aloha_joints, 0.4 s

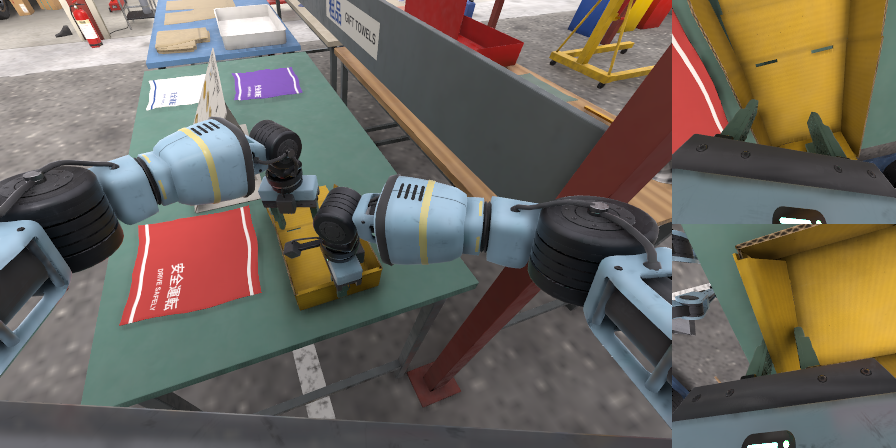R joints 92 7 -100 76 78 -75 -40, 473 14 836, 0 0 -100, 93 38 0, 29. L joints 95 17 -91 60 -93 76 -140, 596 108 886, 1 -11 -99, -5 -99 11, 70. Torso joints 476. Base. Camera 143 4 1395, 66 3 -75, 5 -100 0
[1.654, 0.296, -1.586, 1.050, -1.632, 1.318, -2.443, 0.64, 1.609, 0.113, -1.746, 1.333, 1.369, -1.316, -0.692, 0.27, 0.476, 0.000, 0.000, 0.000]

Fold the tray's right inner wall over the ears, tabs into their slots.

[1.654, 0.296, -1.586, 1.049, -1.631, 1.318, -2.444, 0.64, 1.595, 0.107, -1.751, 1.313, 1.360, -1.305, -0.700, 0.29, 0.476, 0.000, 0.000, 0.000]
